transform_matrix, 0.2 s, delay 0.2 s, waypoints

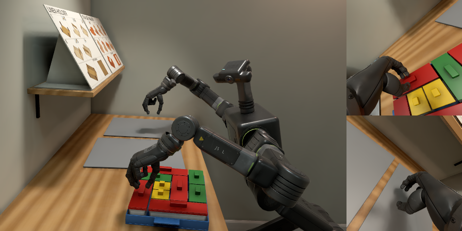R 500 -247 983, 0 0 -100, 100 0 0, 36, tips 15 21 125, 24 72 126, 6 72 125, -10 41 66, -21 40 59. L 510 442 933, 5 -2 -100, -100 5 -5, 16, tips 14 -31 124, 24 -61 126, 6 -62 126, -10 -43 55, -22 -42 50. Base. Camera 477 1269 1365, -5 -97 -25, -100 4 7
right matrix: -0.002 1.000 0.001 0.500 1.000 0.002 -0.002 -0.247 -0.002 0.001 -1.000 0.983; gripper: 0.036; thumb: 0.015 0.021 0.125; index: 0.024 0.072 0.126; middle: 0.006 0.072 0.125; ring: -0.010 0.041 0.066; little: -0.021 0.040 0.059
left matrix: -0.052 -0.997 0.052 0.510 -0.999 0.051 -0.017 0.442 0.014 -0.053 -0.999 0.933; gripper: 0.016; thumb: 0.014 -0.031 0.124; index: 0.024 -0.061 0.126; middle: 0.006 -0.062 0.126; ring: -0.010 -0.043 0.055; little: -0.022 -0.042 0.050
base: 0.000 0.000 0.000

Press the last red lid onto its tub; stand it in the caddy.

right matrix: -0.002 1.000 0.001 0.500 1.000 0.002 0.000 -0.247 0.000 0.001 -1.000 0.983; index: 0.024 0.071 0.126; ring: -0.010 0.040 0.066
left matrix: -0.006 -1.000 0.000 0.497 -1.000 0.006 -0.003 0.458 0.003 0.000 -1.000 0.981; gripper: 0.033; thumb: 0.015 -0.022 0.124; index: 0.024 -0.071 0.126; middle: 0.006 -0.071 0.126; ring: -0.010 -0.041 0.061; little: -0.021 -0.040 0.058
base: 0.000 0.000 -0.001
